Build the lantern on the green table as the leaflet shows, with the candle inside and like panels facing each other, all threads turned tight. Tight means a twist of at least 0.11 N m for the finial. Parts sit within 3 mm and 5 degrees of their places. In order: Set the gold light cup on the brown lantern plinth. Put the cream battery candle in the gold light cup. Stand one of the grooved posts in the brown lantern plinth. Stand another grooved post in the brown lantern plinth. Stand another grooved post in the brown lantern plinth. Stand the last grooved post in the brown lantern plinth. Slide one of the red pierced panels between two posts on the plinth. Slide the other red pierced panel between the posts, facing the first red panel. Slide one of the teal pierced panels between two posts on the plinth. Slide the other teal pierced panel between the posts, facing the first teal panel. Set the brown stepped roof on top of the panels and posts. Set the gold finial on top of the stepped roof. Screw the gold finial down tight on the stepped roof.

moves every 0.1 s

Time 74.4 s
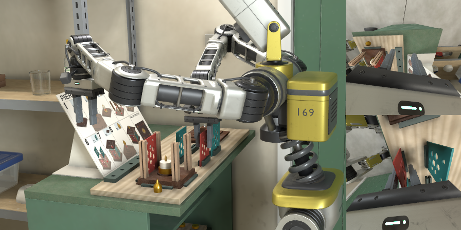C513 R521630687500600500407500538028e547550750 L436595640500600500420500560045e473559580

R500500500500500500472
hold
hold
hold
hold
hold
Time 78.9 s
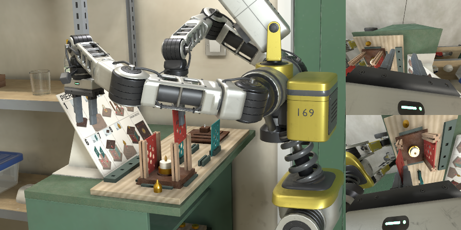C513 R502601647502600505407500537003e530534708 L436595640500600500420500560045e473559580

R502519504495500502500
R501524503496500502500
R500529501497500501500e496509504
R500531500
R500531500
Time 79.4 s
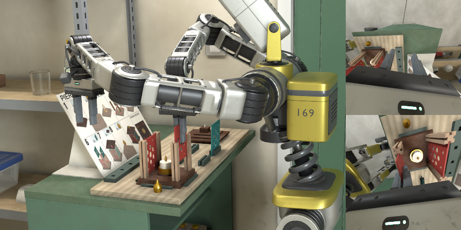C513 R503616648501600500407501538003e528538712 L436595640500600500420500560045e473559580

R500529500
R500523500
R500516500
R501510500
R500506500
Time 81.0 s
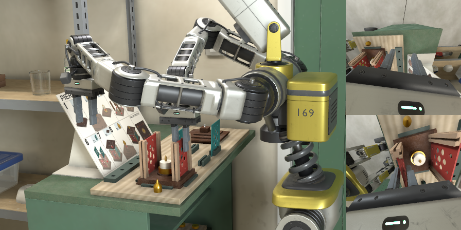C513 R503619648500600500407500537019e526541712 L436595640500600500420500560045e473559580

R500456505500500500503
R501461513
R502474526
R502487542e520494533
R502498553501500500503
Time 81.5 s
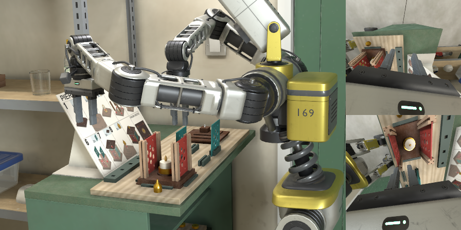C513 R503604662500600500407500537025e534535723 L436595640500600500420500560045e473559580

R502505556
R502508556
R502508556
R502509550500500500503
R502512539
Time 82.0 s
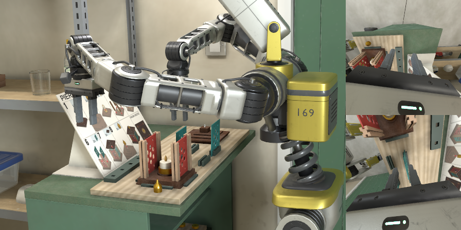C513 R503607688500600500407500537028e547540744 L436595640500600500420500560045e473559580

R501513524
R501513510
R500510502e499500499
Re498498497
hold
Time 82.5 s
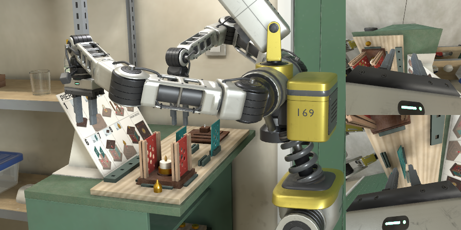C513 R503613694500600500407500537028e549543748 L436595640500600500420500560045e473559580

hold
hold
R500506500
R501513500
R501523500
R500529500
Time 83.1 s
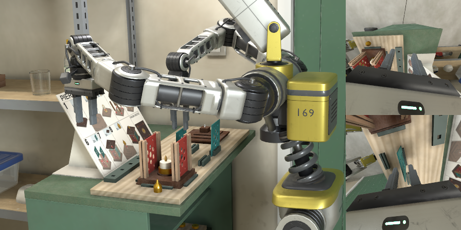C513 R503618695500600500407500538028e548545748 L436595640500600500420500560045e473559580

R500529500
R500524500
R500517500
R500512500
R500506500
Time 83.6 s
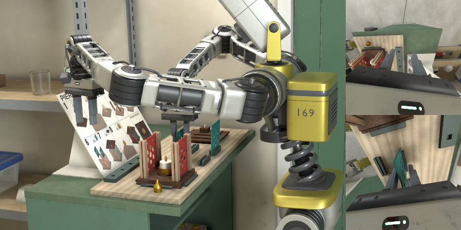C513 R503630695500600500407500537028e545551748 L436595640500600500420500560045e473559580

hold
hold
R500500500500500500472
hold
hold
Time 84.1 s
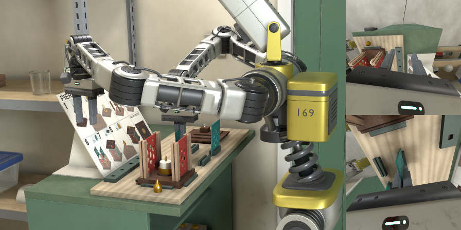C513 R503630694500600500407500537003e544551748 L436595640500600500420500560045e473559580

hold
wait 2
R500492500
R500482500500501499500
R500467499501509499500e507481497
R499455497501518500500e509473493
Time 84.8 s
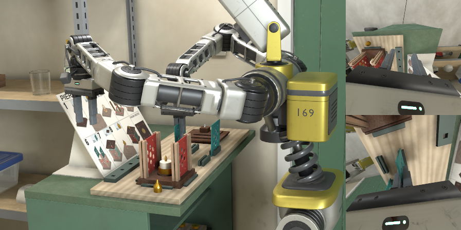C513 R503623694500600500409500542003e546547748 L436595640500600500420500560045e473559580

R497448491501526499500e506470488
R495449485501530498500e501471482
R491455477501531498500
R488462469501530499500
R485472461501531499500
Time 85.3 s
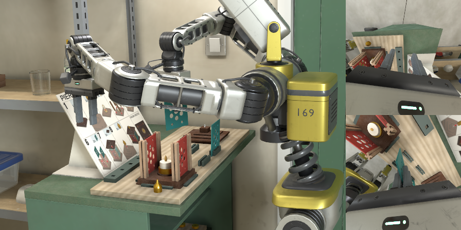C513 R499598685503600502443500582003e546532737 L436595640500600500420500560045e473559580

R483480454501532499500
R482489449501533499500
R481494447500533499500
R480497447500533499500e481496448
R481499448500532499500e483500448
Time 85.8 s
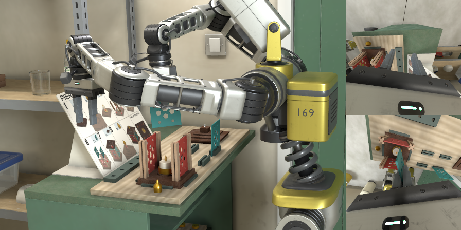C513 R492591660506600501494500600003e535527710 L436595640500600500420500560045e473559580

R483503455500528499500e486505455
R487506465499523499500e490507466
R492509480499516500500
R496510492499509500500
R499507498499504500500
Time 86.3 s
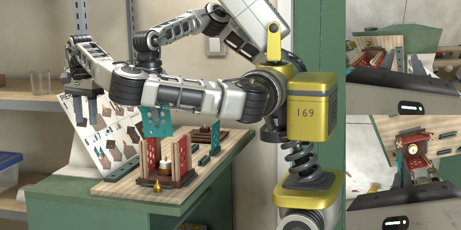C513 R486595641508600497536500593003e531530695 L436595640500600500420500560045e473559580

hold
hold
hold
R499501500
hold
R500502500
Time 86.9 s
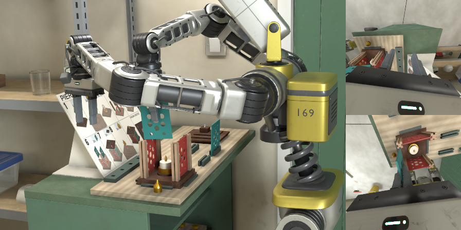C513 R486596641508600497537500593003e530530695 L436595640500600500420500560045e473559580

R500504501
R500505501
R499505500
R498504500
R498503500
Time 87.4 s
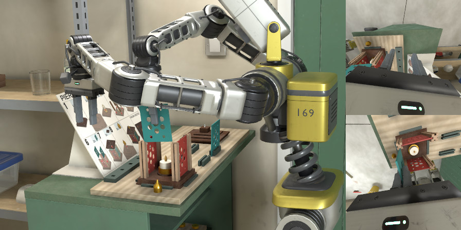C513 R485598641508600497537500593003e530531695 L436595640500600500420500560045e473559580

R499503501
R500505500
R500504500
R500502500
hold
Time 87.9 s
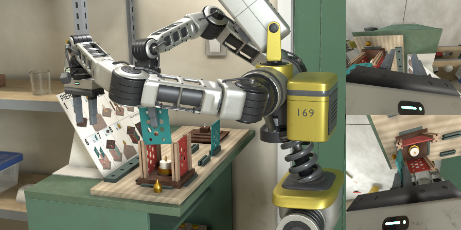C513 R485600642508600497537500593003e529532695 L436595640500600500420500560045e473559580

hold
R502505499501500503500
R503512499502500505500
R503519499503500505500
R503524499502500504500
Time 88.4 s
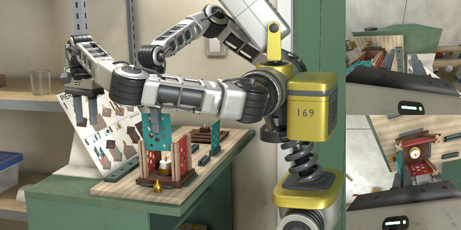C513 R486606641501600500537500593003e530531695 L436595640500600500420500560045e473559580

R502529499
R501532500e491513500
R500532500e488519504
R500529500e488521506
R500522500e490519506
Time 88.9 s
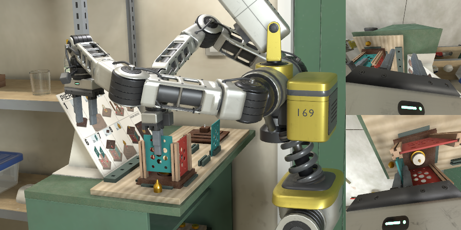C513 R486622641501600500537500593003e525538695 L436595640500600500420500560045e473559580

R500516500e493513503
R500510500e496507501
R500507500
hold
hold
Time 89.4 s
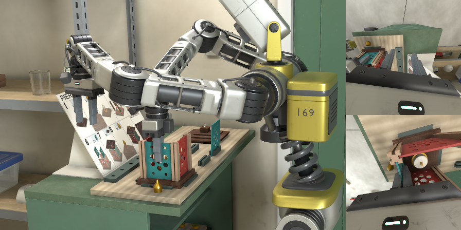C513 R486626641500600500537500593003e523542696 L436595640500600500420500560045e473559580

R500501500500500500516
hold
hold
hold
R500498500
R500492500
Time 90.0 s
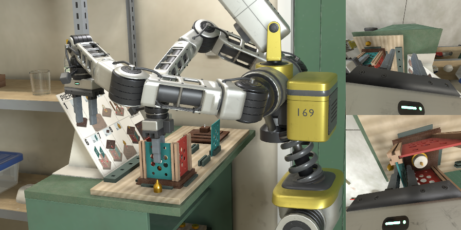C513 R486625641500600500537500593019e523542696 L436595640500600500420500560045e473559580

R500483500
R500469500500497500500
R500457500500493500500
R501452501500487500500
R503454505500483500503
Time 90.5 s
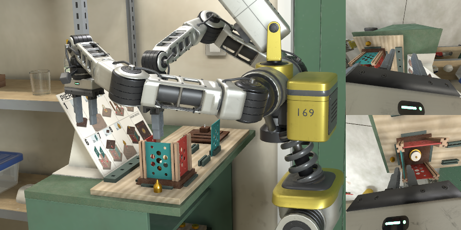C513 R487608641500600500527500596019e527536698 L436595640500600500420500560045e473559580

R510464516500481500500
R519476528500480500500
R526488538500478499500
R530497543500477499500
R531503545501476500500
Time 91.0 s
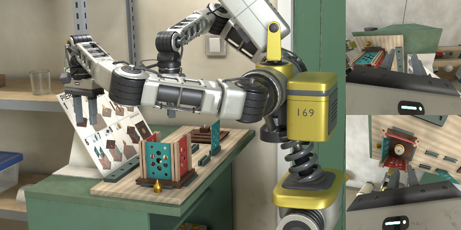C513 R498597660500600500484500599022e535530717 L436595640500600500420500560045e473559580

R531507546501476500503
R532509546500476499500e528507546
R532510546500476499500
R532510545500476499500
R531511545500476499500
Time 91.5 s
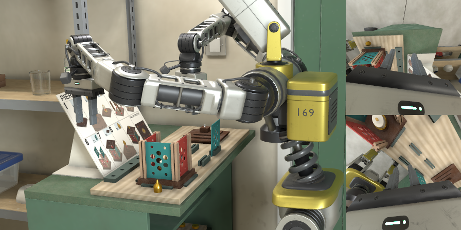C513 R512601682500600500447500585025e550535743 L436595640500600500420500560045e473559580

R531510546500476500500
R532510546501476500503e547521535
R532510545501476499500e550522530
R530510543501477499500e550525525
R524512535500480499500e542524518
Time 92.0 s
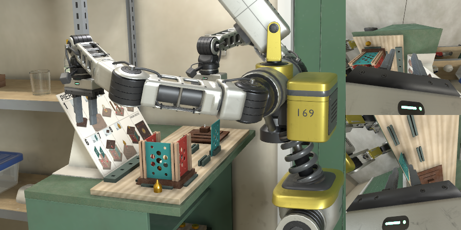C513 R529607709500600500414500550028e574548762 L436595640500600500420500560045e473559580

R517514525500485499500
R509515513501490499500
R503513504501494500500
R500508500
hold
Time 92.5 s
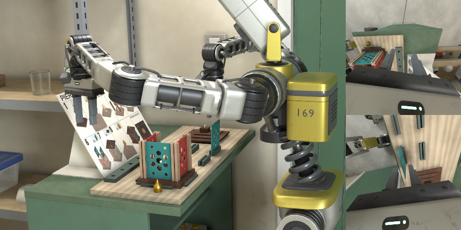C513 R532613714500600500407500538028e582554766 L436595640500600500420500560045e473559580

hold
hold
R499505500
R499513500
R499523500
R500529500
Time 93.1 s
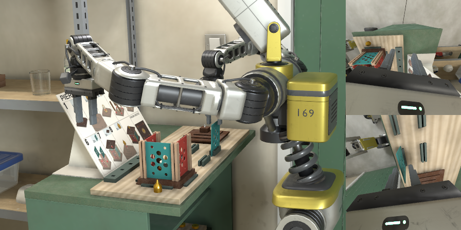C513 R532620714500600500408500538028e581556766 L436595640500600500420500560045e473559580

R500529500
R500524500e495508501
R500517500e497504501
R500511500e499503501
R500506500e499502500
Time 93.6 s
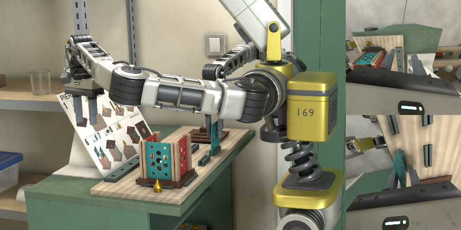C513 R532630714500600500408500538028e578560767 L436595640500600500420500560045e473559580

hold
R500500500
R500500500500500500472
hold
hold
hold
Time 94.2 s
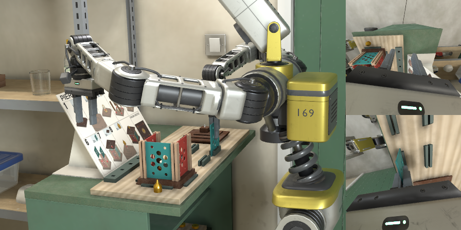C513 R532630714500600500408500538003e578561767 L436595640500600500420500560045e473559580

hold
hold
R500493500
R500484500500501500500
R498472497500507500500
R494464493500514500500
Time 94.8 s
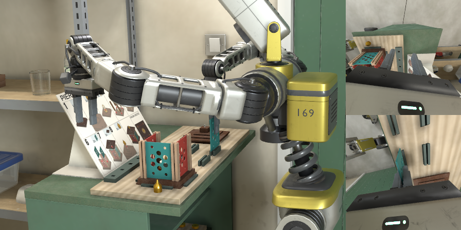C513 R532624713501600500409500542003e579558766 L436595640500600500420500560045e473559580

R486462484501523500500e480473489
R478466474502529499500
R472471467502532498500
R470476463501534498500
R469479461500534499500e458473467
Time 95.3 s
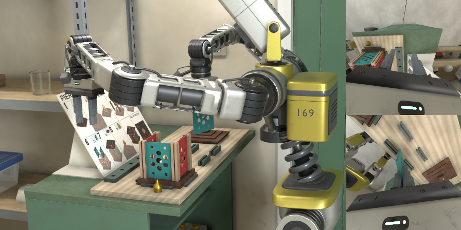C513 R520607699503600502442500582003e561543755 L436595640500600500420500560045e473559580

R468481461500534500500
R467482461500534499500
R467482460500533499500
R468482460500533499500
R469483462500533499500
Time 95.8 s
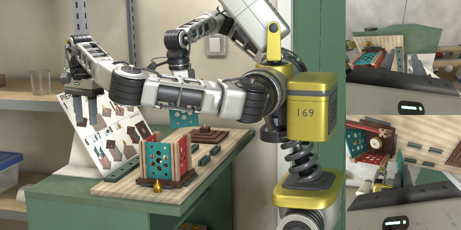C513 R506597679506600501495500600003e543532734 L436595640500600500420500560045e473559580

R473488467500528499500
R478495474499522499500e486494471
R487503484499515500500
R495508493500509500500
R499507499500504500500
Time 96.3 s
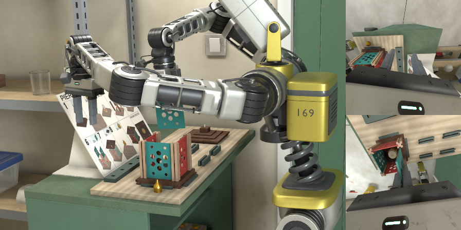C513 R495595665508600497537500593003e537530721 L436595640500600500420500560045e473559580

hold
hold
R500500500
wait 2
R500501500
R500503500
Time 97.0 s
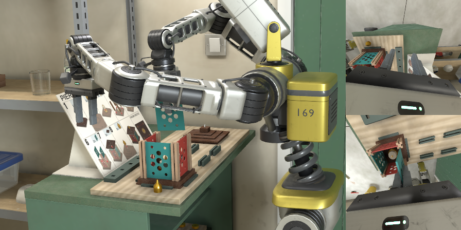C513 R495596665508600497538500593003e537530721 L436595640500600500420500560045e473559580

R500505500
R499505500
R499504500
R499504501
R499504501
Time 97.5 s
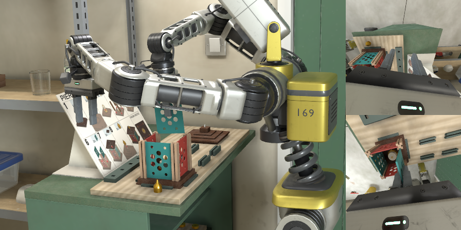C513 R495598665508600497538500593003e536531721 L436595640500600500420500560045e473559580

R499504500
R500504500
R500503500
hold
hold
hold
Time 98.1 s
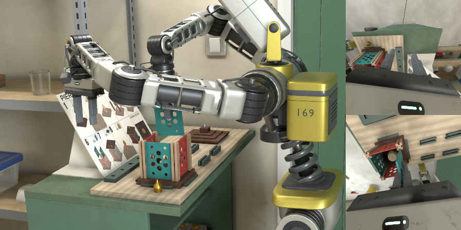C513 R494600665508600497538500593003e535532721 L436595640500600500420500560045e473559580

R502505499501500503500
R503512499502500505500
R503519499502500505500
R503524499502500504500
R502529499
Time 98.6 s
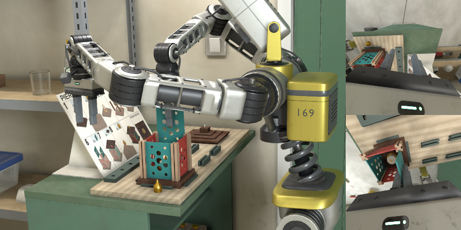C513 R495606664502600500538500593003e535532721 L436595640500600500420500560045e473559580

R500532500
R500532500
R500529500
R500522500
R500517500
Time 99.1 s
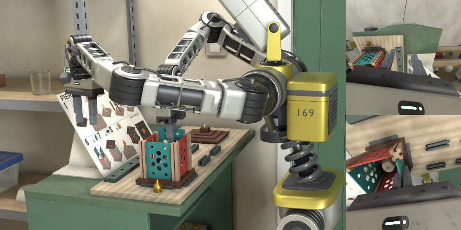C513 R496622664501600500538500593003e531538720 L436595640500600500420500560045e473559580

R500511500
R500506500
R500502500
hold
hold
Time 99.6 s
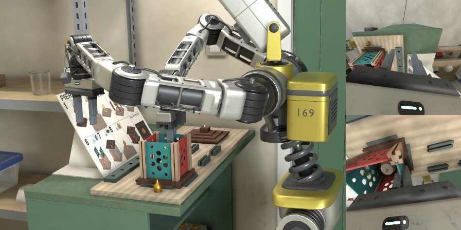C513 R496626664500600500538500593003e530539719 L436595640500600500420500560045e473559580

R500501500500500500516
hold
hold
hold
R500495500
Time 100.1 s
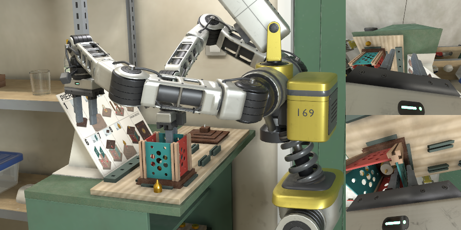C513 R496626664500600500537500593019e530539719 L436595640500600500420500560045e473559580

R500488500
R500475500
R500461500
R500454502500500500504
R502456506
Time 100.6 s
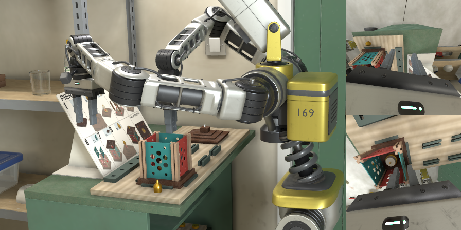C513 R496608665500600500538500593023e534533721 L436595640500600500420500560045e473559580

R506467517500500500504
R512481533
R516494545500500500504e529497534
R518504551e531502537
R519510552500500500503e532507537
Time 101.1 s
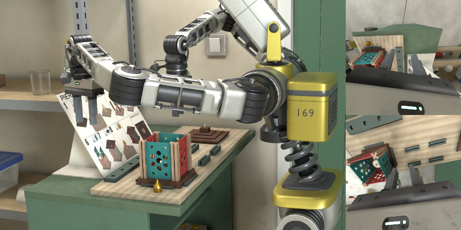C513 R502602686500600500538500593034e547530736 L436595640500600500420500560045e473559580

R519513552
R519513552501500499504
R519514552
R519514552500500500504
R519514552500500500500
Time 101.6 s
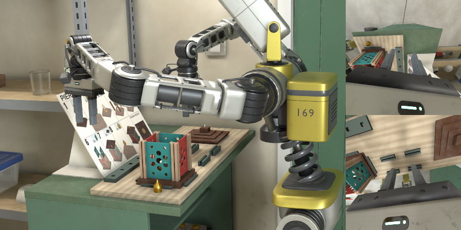C513 R511610714500600499538501593042e566538755 L436595640500600500420500560045e473559580

R519513552501500500504e538518520
R518513551e537523518
R518513551500500500503e536529516
R519514552e536530513
R519513553501500499504e534527509
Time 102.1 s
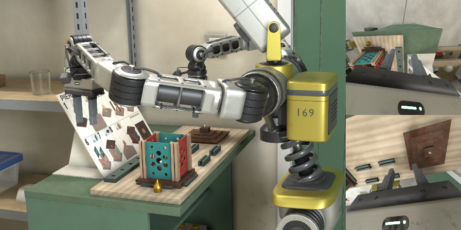C513 R520617742500600499538501593053e586552766 L436595640500600500420500560045e473559580

R519513552e530527506
R516514546e524524504
R512516536
R508516522500500500503
R503515509
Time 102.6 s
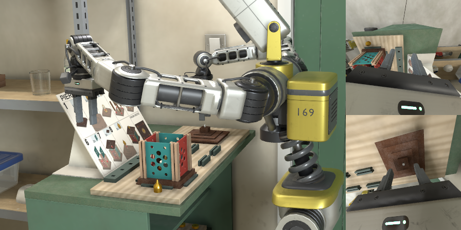C513 R526625761501600499537500593056e597563768 L436595640500600500420500560045e473559580

R500510502
hold
hold
hold
R500506499
R500512499
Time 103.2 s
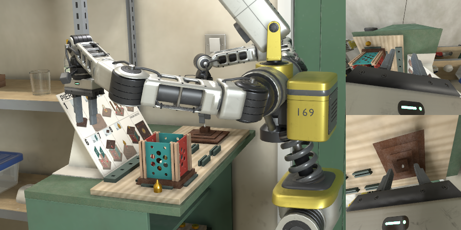C513 R526628761500600500537500593056e597564768 L436595640500600500420500560045e473559580

R500518500
R500520500
R500517500
R500511500
R500505500e500504500
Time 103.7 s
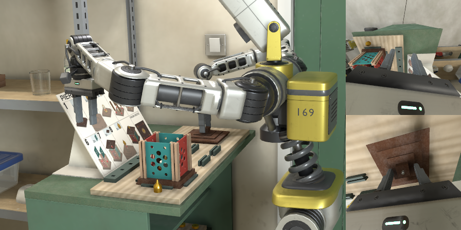C513 R526636761501600500537500593056e596566768 L436595640500600500420500560045e473559580

R500502500e501505500 Le501497499
hold
R500500500500500500460
R500500500500500500460
R500500500500500500460
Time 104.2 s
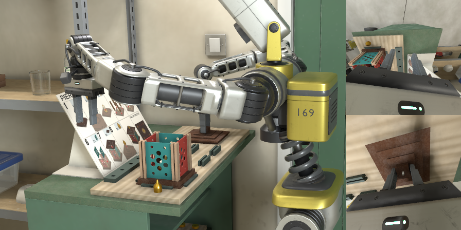C513 R526637761501600500537500593035e596567768 L436595640500600500420500561045e473558580

R500500500501500500490
R500500500500500500490
R500500500500500500490
hold
hold
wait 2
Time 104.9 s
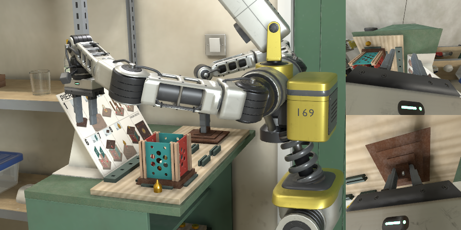C513 R526637761501600500538500593031e596567768 L436595640500600500420500560045e473558580

R500493500
R499484498
R496471492
R493463484
R490462472
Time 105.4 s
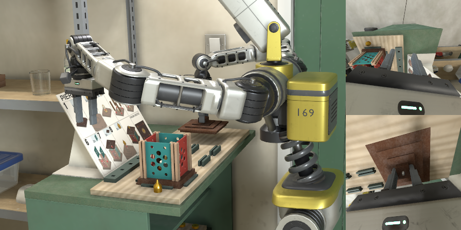C513 R525626758500600500538500593031e596564768 L436595640500600500420500560045e473558580

R487467463
R484472457e475478497
R482476453
R482480450
R482484449
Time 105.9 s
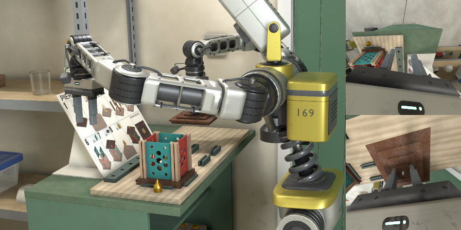C513 R517611731501600501538499593031e582554766 L436595640500600500420500560045e473558580

R481486449
R481488449e460480484
R481489449e460479480
R480488448
R480488448
